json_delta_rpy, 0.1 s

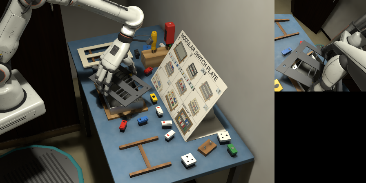R 500 -232 127, 12 -1 -99, -99 -8 -12, 136, tips 20 -18 174, 30 155 174, 6 154 176, -18 154 171, -39 140 149. Base. Camera -160 -1231 1155, 45 59 -67, 79 -61 -1

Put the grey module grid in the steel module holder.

{"arm": {"position": {"x": 6.4, "y": 12.1, "z": -8.3}, "rotation": {"roll": 0.0, "pitch": 2.2, "yaw": -6.7}, "grip": 0.99}}
